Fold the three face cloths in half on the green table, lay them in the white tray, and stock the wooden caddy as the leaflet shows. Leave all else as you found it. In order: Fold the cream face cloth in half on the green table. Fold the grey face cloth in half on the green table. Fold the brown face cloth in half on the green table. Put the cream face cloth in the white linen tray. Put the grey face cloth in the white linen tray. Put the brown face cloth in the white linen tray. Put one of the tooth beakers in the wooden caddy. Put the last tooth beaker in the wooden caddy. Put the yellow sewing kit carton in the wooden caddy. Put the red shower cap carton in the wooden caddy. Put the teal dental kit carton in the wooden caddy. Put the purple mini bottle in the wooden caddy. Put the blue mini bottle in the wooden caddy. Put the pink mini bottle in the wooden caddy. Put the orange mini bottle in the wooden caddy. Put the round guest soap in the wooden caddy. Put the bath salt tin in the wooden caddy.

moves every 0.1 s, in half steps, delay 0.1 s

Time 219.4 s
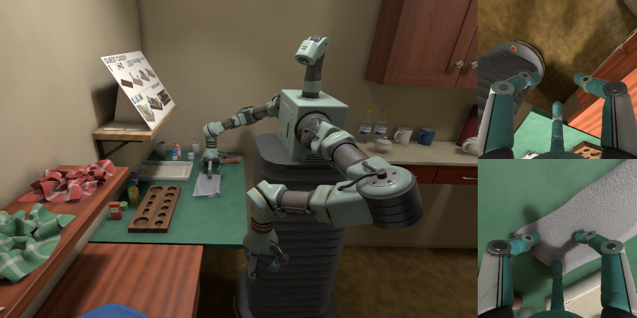C525 R471673571500599487413493452062t500461646i534519647m467520646e522607627 L524652393500600500457500410060t500538646i533481646m467481646e576563355

hold
R503506499m499500501
hold
R502504501i499500500
Rt500504499i493496498m505497499
Rt500509498i488493496m511493497
R502506501t500512497i485491495m514491496
Rt500513497i486492496m515491496
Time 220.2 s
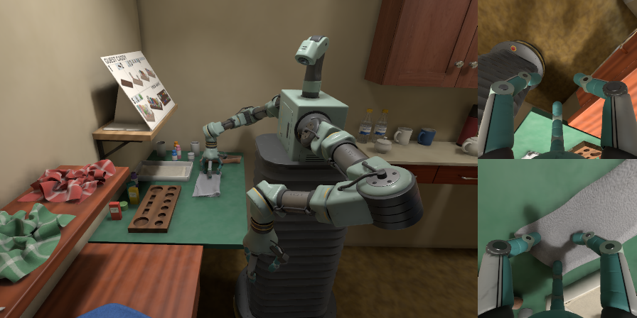C525 R471673571500599488413494452050t500465645i526515645m471517645e522607627 L524652393500600500457500410060t500538646i533481646m467481646e576564355

Rt500511498i490494497m512493497
R502502501t500507500i497498501m505497500
Rt500503501i501501502m500500502
R500502500i503502503m497501502
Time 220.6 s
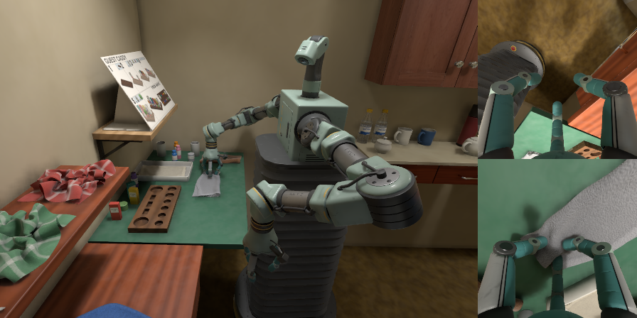C525 R471673571500599487413494452026t500474644i515509642m483510642e522607627 L524652393500600500457500410060t500538646i533481646m467481646e576563355

R500504500t500501501i503502502m497501502
Rt500500501i503502502m496501502
Ri503502501m496502502
Rt500499501m496502502
Rt500498501i504502501m494503502
Rt500495501i506503501m492504502
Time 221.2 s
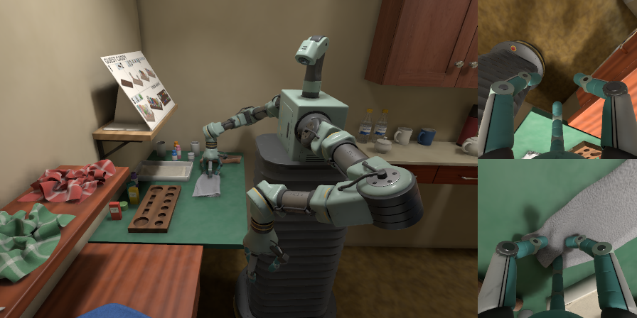C525 R471673571500599487413494452031t500474645i520512645m482511644e522607627 L524652392500600500457500410060t500538646i533481646m467481646e576564355

Rt500493501i508504501m490505502
Rt500493502m490505503
Rt500492502m490505503
Rt500494502i500500501
